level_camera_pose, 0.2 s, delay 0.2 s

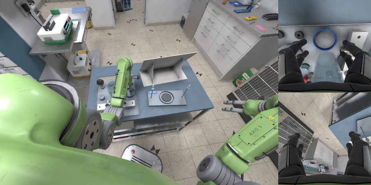R 509 488 204, 31 90 31, -89 15 44, 126, tips 18 -74 147, 18 74 147, -18 74 147, -18 -74 147. L -84 694 485, 0 100 0, 8 0 -100, 95, tips 18 56 146, 18 -56 146, -18 -56 146, -18 56 147. Base. Head 24 57. Camera 769, 0 84 54, 100 0 0
R627622301531590531411515544126t500500500i500500500m500500500r500500500 L479674371500600500508500400095t500500500i500500500m500500500r500500500 B500500500 E500500

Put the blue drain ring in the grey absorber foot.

L479677371500600500511500401096t500501500r500500499
